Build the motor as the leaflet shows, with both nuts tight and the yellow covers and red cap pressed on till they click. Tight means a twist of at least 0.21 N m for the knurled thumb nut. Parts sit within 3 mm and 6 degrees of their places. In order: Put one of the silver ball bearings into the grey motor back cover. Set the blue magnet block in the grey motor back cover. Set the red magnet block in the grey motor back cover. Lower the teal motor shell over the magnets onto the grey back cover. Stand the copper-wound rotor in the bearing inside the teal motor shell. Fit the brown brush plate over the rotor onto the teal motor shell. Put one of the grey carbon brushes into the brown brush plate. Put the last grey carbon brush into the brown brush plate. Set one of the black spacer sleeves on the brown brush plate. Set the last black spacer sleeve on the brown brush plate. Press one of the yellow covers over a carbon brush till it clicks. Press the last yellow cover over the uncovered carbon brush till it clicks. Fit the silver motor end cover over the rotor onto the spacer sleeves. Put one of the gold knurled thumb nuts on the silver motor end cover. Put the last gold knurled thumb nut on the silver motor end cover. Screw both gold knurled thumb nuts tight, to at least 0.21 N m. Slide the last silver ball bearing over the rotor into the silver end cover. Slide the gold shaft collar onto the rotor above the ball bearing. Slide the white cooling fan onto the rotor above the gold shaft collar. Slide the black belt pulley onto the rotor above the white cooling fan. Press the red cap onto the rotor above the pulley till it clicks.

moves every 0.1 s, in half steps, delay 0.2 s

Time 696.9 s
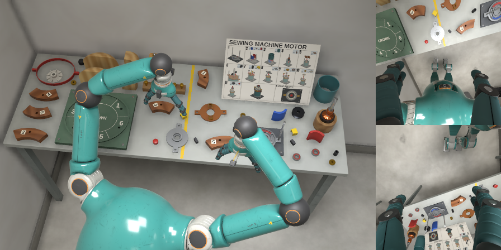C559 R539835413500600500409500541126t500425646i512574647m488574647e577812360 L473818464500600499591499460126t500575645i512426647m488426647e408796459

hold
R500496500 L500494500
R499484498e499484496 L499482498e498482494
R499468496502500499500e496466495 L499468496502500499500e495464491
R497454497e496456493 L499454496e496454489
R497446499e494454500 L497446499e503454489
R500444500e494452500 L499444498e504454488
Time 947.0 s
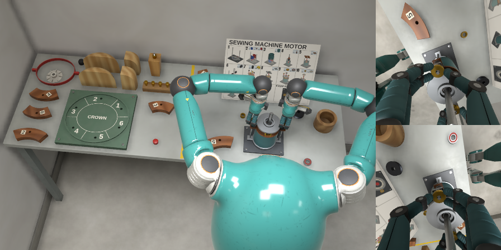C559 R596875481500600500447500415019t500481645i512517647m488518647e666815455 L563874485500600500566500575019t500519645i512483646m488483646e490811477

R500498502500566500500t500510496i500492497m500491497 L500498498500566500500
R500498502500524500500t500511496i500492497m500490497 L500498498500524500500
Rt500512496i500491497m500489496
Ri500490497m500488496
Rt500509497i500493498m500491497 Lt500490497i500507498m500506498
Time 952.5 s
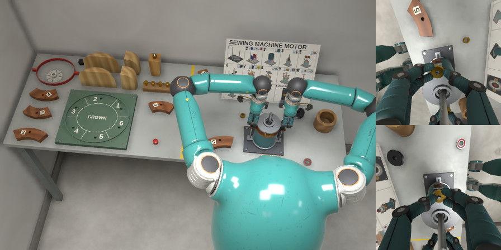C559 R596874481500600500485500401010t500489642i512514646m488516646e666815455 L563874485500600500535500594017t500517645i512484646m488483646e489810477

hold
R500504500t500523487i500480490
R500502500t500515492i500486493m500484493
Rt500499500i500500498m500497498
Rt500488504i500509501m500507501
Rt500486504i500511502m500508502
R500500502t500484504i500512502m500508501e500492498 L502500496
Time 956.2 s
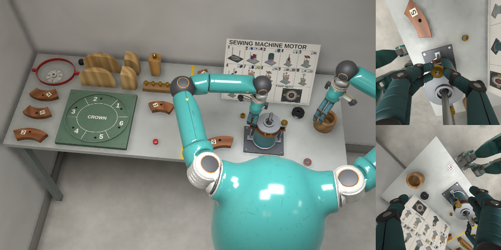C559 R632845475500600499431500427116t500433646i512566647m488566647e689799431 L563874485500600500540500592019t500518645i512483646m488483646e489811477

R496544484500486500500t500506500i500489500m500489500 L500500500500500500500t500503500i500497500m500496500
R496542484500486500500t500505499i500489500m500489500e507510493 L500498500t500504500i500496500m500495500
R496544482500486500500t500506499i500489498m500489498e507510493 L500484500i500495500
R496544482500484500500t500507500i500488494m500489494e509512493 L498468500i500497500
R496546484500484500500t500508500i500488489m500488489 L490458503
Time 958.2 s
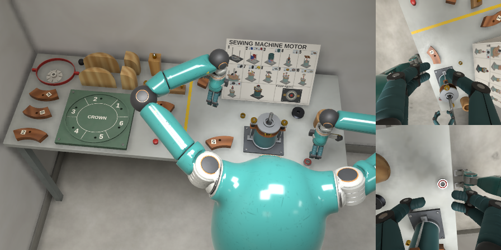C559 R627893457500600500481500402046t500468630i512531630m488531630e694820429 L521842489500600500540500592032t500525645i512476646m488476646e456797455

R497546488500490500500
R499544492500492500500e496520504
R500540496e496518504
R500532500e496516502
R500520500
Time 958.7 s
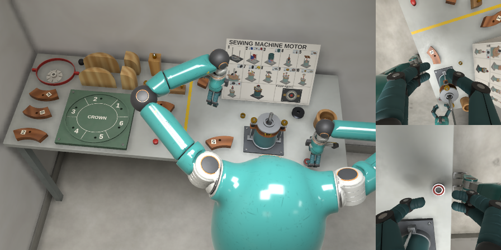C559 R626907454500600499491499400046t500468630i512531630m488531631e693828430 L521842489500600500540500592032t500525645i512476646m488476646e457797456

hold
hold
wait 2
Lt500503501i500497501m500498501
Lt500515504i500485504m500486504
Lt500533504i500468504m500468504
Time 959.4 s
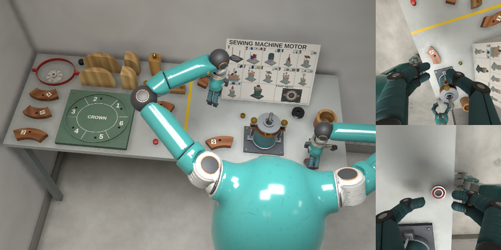C559 R626909454500600499490499400046t500468630i512531630m488531631e693829430 L521842489500600500540500592033t500525645i512476646m488476647e457797456

Lt500539501i500462501m500462501
Lt500534497i500465497m500464497
Li500478495m500477495
Lt500511497i500489497
Lm500496498
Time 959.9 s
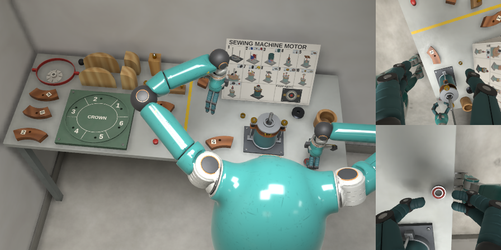C559 R626909454500600499490500400046t500468630i512531630m488531631e693829430 L521842489500600500540500592118t500568648i512433649m488433649e457797456

hold
R500506500
R498514498
R498524498
R500528500
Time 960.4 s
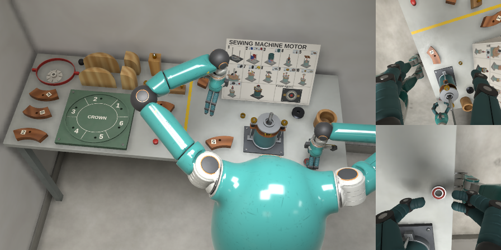C559 R626910454500600499490499400046t500468630i512531630m488531631e693830431 L521842489500600500540500592126t500575646i512426647m488426646e457797456

R500528500
R500524500
R500516500
R500508500
hold
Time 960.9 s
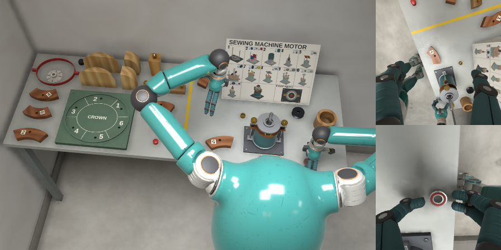C559 R626917454500600499490499400046t500468630i512531630m488531631e692834431 L521842489500600500540500592126t500575646i512426647m488426646e457797456

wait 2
Rt500503499i500495500m500495500
hold
Rt500505500i500495500m500495500
Rt500505500i500495500m500495500
Ri500495500m500495500
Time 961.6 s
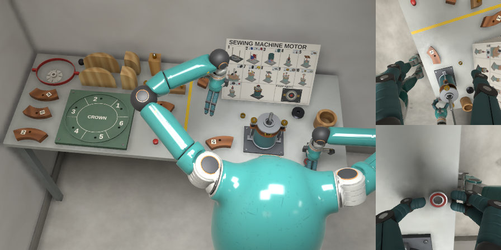C559 R626917454500600499490499400040t500470629i512527630m488527630e692834431 L521842489500600500540500592126t500575646i512426647m488426646e457797456

Rt500503500i500495500m500495500
Rt500503500i500495500m500495500
Rt500503500i500495500m500495500
Rt500503500i500495500m500495500
Rt500500499i500499500m500499500
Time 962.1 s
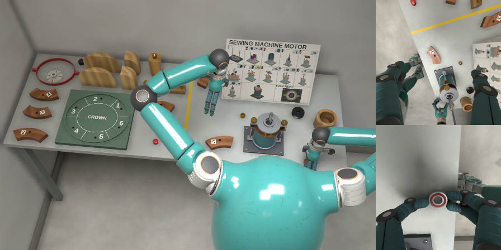C559 R626917454500600499490499400028t500476630i512520630m488521631e692834431 L521842489500600500540500592126t500575646i512426647m488426646e457797456

Rt500502498i500498498m500498498
Rt500504498i500497498m500497498
Rt500505498m500496498
Rt500506498i500495498m500495498
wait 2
R500492500 Lt500491500i500508500m500509500
R500484500 Lt500488500i500512500m500512500
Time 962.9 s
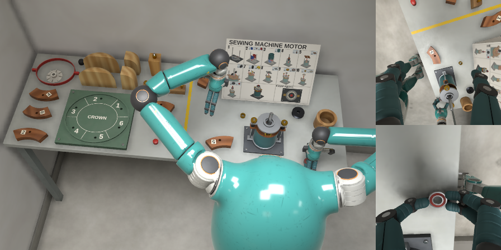C559 R626917454500600500490500400027t500476629i512519630m488520631e692834431 L521842489500600500540500592126t500575646i512426647m488426646e457797456

R500480500 Lt500489500i500511500m500512500
R500476500 Lt500491499i500510499m500511499
R498466500 Lt500493500i500511500m500512500
R498452502 Lt500494500i500511500m500512500
R492434505 Lt500494500i500512500m500513499
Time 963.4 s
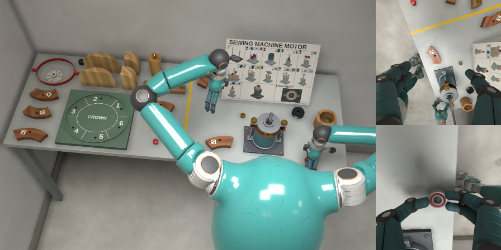C559 R626913454500600499490500400027t500476629i512519630m488520631e693832431 L521842489500600500540500592105t500562646i512440647m488441647e457797456

R483416508 Lt500493500i500511497m500512495
R473410515 Lt500493499i500511492m500512489
R464410522 Lt500492499i500513486m500513485
R455414527 Lt500491497i500512487m500511489
R447418532e457460547 Lt500490493i500511491m500510494
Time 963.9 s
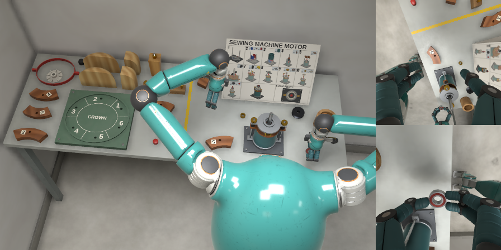C559 R622894456500600500490500400027t500476629i512519630m488520631e692822433 L521842489500600500540500592075t500552646i512458644m488461642e457797456

R441424535 Lt500490490i500508497m500503499
R438428537 Lt500487487i500503499m500504500
R434434537 Lt500489490i500503500
R432436540 Lt500492495
R428440542 Lt500496499i500501500
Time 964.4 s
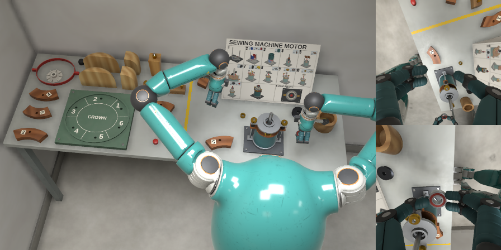C559 R608872465501600499490499400027t500476629i512519630m488520631e679812445 L521842489500600500540500592045t500535635i512474631m488473631e457797456

R428444544 Lt500501503i500505498m500505498
R428450542 Lt500498500i500501500m500501500
R432458542e429474528
R447480532e446482518 Lm500498501
R466498520 Li500499500
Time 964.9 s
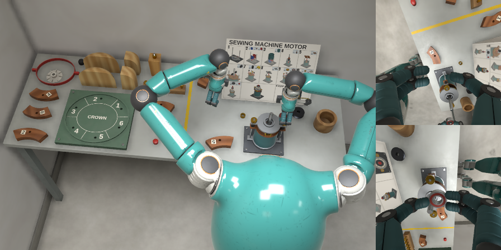C559 R587855478501600499490499400027t500476629i512519630m488520631e656804459 L521842489500600500540500592034t500528631i512477630m488477630e457797456

R483514510 Lm500499500
R496526504
R502518500
R502504500502500502500
hold
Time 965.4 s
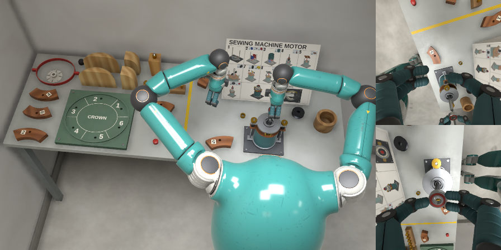C559 R580856482500600499490499400027t500476629i512519630m488520631e651805461 L521842489500600500540500592033t500526630i512476631m488476631e457797456

R500500500
hold
hold
R498502500
R498506500502502498500
R500510500
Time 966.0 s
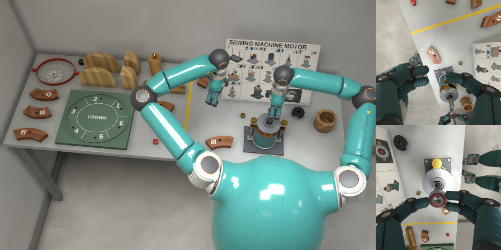C559 R580857482500600500490500400027t500476629i512519630m488520631e651805460 L521842489500600500540500592033t500526630i512476631m488476631e457797455

R500510500502500500500
R500510500
R500510500
R500510500
R500510500
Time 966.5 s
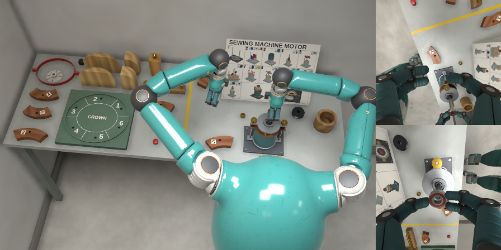C559 R580860482500600501490501401027t500476629i512519630m488520631e651806461 L521842489500600500540500592033t500526630i512476631m488476631e457797455

R500508500
R500504500
hold
hold
hold
R500510500
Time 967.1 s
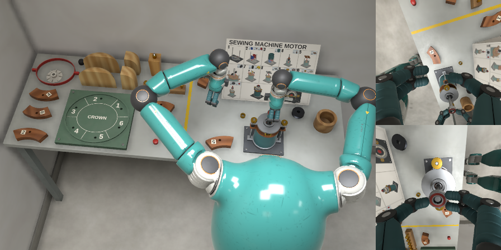C559 R580862482500600501490501401027t500476629i512519630m488520631e651807461 L521842489500600500540500592033t500526630i512476631m488476631e457797455

R500522500
R500534500
R500542500
R500540502
R500534502
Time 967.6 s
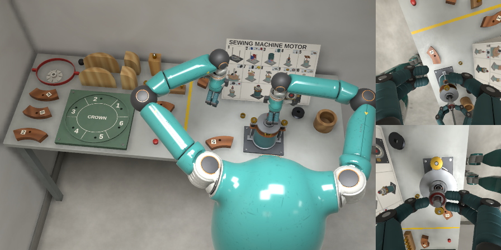C559 R580867482500600501490501401027t500476630i512519630m488519631e652810461 L521842489500600500540500592033t500526630i512476631m488476631e457797455

R500524500499500494500
R500518500499500490500
R500512502499500490500
R500510502499500490500
R500506500
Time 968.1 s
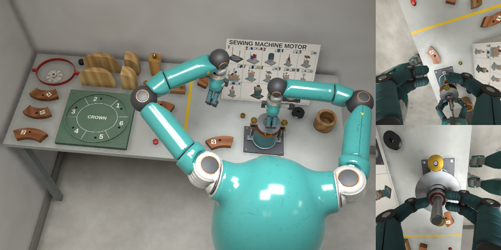C559 R580875482506600500490501401027t500476630i512519631m488519631e649814463 L521842489500600500540500592033t500526630i512476631m488476631e457797455

R500504500
hold
R498502500
hold
R498502500
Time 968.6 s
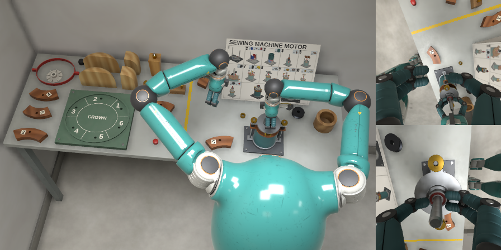C559 R580876482509600500490501401027t500476629i512519631m488519631e647814463 L521842489500600500540500592033t500526630i512476631m488476631e457797455

R500502500500500504500
R500502500501500510500
R502504502501500512500
R502504502501500510500e521500494
hold
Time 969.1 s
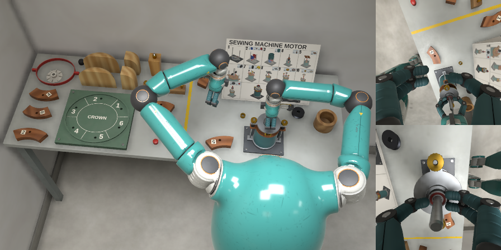C559 R580876482503600501490501401027t500476629i512519631m488519631e650816462 L521842489500600500540500592033t500526630i512476631m488476631e457797456

R500500500500500502500
hold
hold
Rt500503499i500497499m500497499 L509514507500502500500
Rt500499500i500499500m500499500 L520532516500506500500
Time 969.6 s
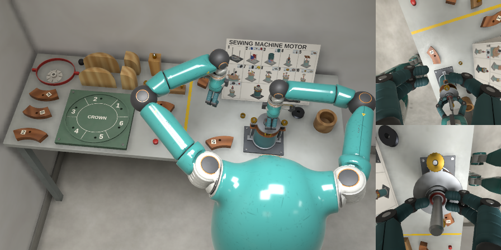C559 R580877482500600501490501401027t500476630i512519631m488519631e652815462 L521842489500600500540500592033t500526630i512476631m488476631e456797455

Rt500498500i500502500m500502500 L533554527500510500500
Rt500497500i500503500m500503500 L544568533500514500500
Rt500496500i500505500m500505500 L548574537500516500500
R500498500t500496500i500508500m500507500 L550576537500520500500
R500484500i500506500m500506500 L548578537502520500500e546534537
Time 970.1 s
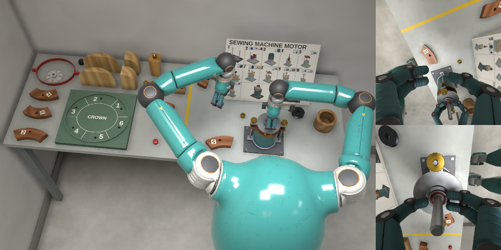C559 R580877482500600501490501401031t500474630i512521631m488521631e652815462 L529855496500600500548500588033t500526630i512476631m488476631e462802462

R502464500t500499500 L550578537502520500500
R506438499500502500500 L548576537502520500500
R512416499500506500500 L548578537502520500500
R528412495500514500500 L548580535500520500500
R547416493500520500500e539450474 L548580535500520500500
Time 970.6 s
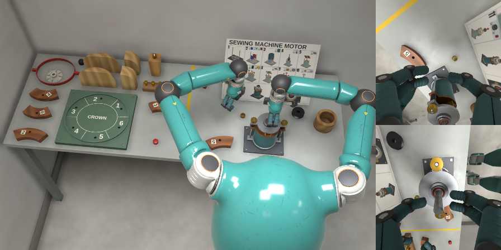C559 R581866482500600501489501401040t500471629i512528631m488528631e652811461 L543876506499600500564501577033t500526630i512476631m488476631e475812472

R570430492498526500500 L546578535502516498500
R583444491498532500500 L544580531502514498500
R591462490498538500500 L535578524502512500500
R597470489498540500500 L524566519502508500500
R599480489498540500500e576486439 L513548511502504500500
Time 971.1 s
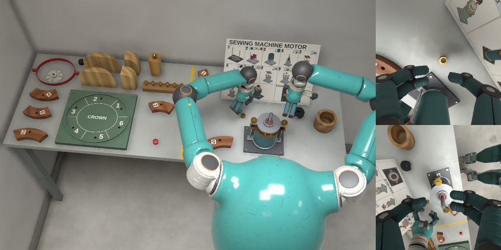C559 R601846479500600501462501408040t500471630i512528631m488528631e668799451 L556900515499600500576501565033t500526630i512476631m488476631e494828478

R599486489498538500500 L504534504
R593490490498534500500 L500516500
R582494491500528500500
R564498493500520500500
R540500496498512498500
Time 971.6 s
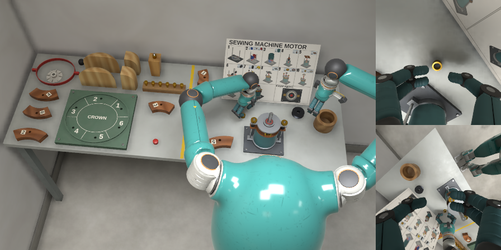C559 R624843477500600500435500424040t500471630i512528631m488528631e684798437 L557908517499600500577500564033t500526630i512476631m488476631e497832478

R518500500
R504500502
hold
L500500500
hold
Rt500495506i500506506m500506506
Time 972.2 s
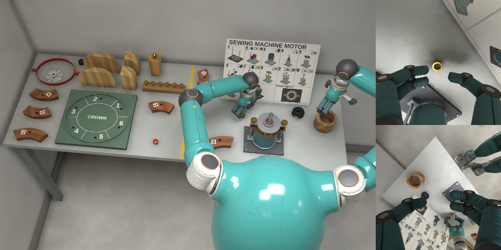C559 R632843476500600499429500429040t500471630i512528631m488528631e689798431 L557908517499600500577500564033t500526630i512476631m488476631e497832478

Rt500481515i500520514m500520514
Rt500465516i500535515m500535515
Rt500466510i500538509m500538509
Rt500473502
Ri500512500
Rm500503500
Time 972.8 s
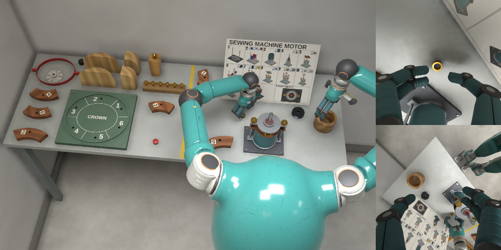C559 R632843476500600499429500429115t500435647i512567647m488567647e689798431 L557908517499600500577500564033t500526630i512476631m488476631e497832478

Rt500498499i500501500m500501500
L500502500
L498512500
L496522498
L496530498
L498532500
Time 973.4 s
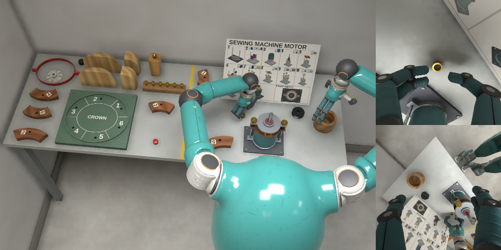C559 R632843476500600499430500429126t500425645i512574647m488574647e689798431 L557910517499600500577500564033t500526630i512476631m488476631e497833478

L500530500
L500524500
L500514500
hold
hold
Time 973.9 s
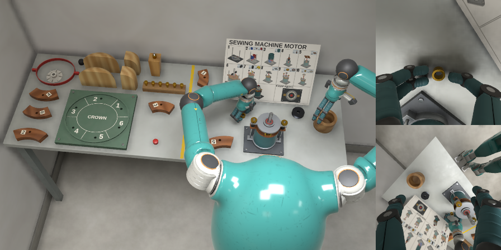C559 R632843476500600499430500429126t500425645i512574647m488574647e689798431 L556917517499600500577500564033t500526630i512476631m488476631e498837477

Lt500495500i500504500m500504500
Li500505500m500505500
Lt500495500i500505500m500505500
Lt500497500i500505500m500505500
Lt500498500i500505500m500505500
Lt500497500i500505500m500505500
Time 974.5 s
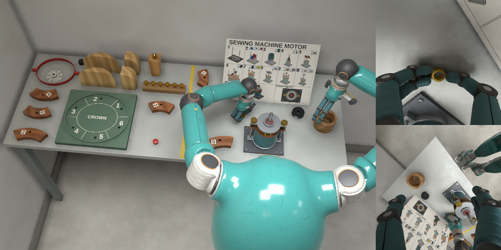C559 R632843476500600499429500429126t500425645i512574647m488574647e689798431 L557918517499600500577500564024t500521630i512480630m488480631e498837477

Lt500497500i500505500m500505500
Lt500501500i500502500m500505500
Lt500500498m500501499
Lt500496497i500502498m500502498
Lt500493497i500504498m500503498
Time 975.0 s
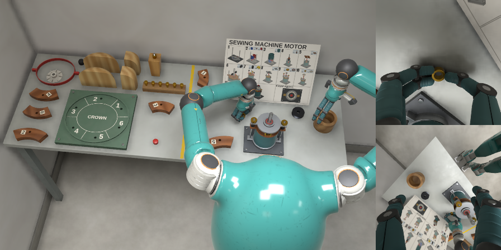C559 R632843476500600499429500429126t500425645i512574647m488574647e689798431 L557917517499600500577500564018t500520630i512485631m488486631e498837477

Lt500495498i500503498m500502498
Li500504498m500504498
hold
hold
Rt500509500i500492500m500492500 L500492500t500495498i500505498
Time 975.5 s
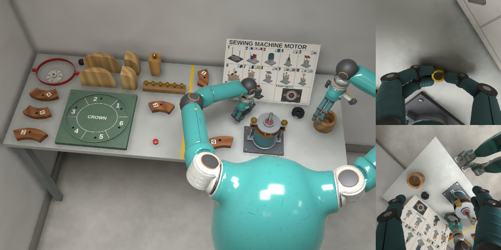C559 R632843476500600499429500429126t500425645i512574647m488574647e689798431 L556918517499600500577500564016t500518629i512485630m488485630e498837477

Rt500512500i500488500m500488500 L500484500
Rt500512500i500489500m500489500 L500478502m500505498
Rt500509499i500490499m500490499 L500476500498500498500
Rt500507500i500490500m500489500 L500472500
Rt500506500i500489500m500489500 L500464500
Rt500506500i500489500m500488500 L500442500500502502500i500506497
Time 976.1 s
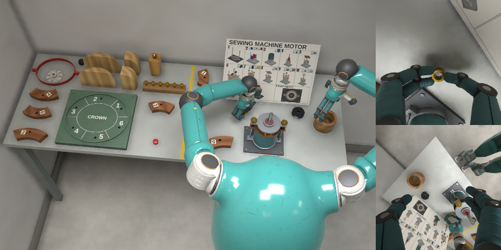C559 R632843476500600499429500429101t500440645i512558647m488558647e689798431 L557912517500600500577500564016t500518629i512485631m488486631e496834478

Rt500506500i500489500m500489500 L500416498
Rt500507500i500496500m500496500 L505400489500504500500
Rt500508500i500495500m500495500 L512396481500506500500
Rt500509500i500496500 L519398470500508502500m500506497
Rt500499500i500498500m500497500 L526404459500510502500t500494498
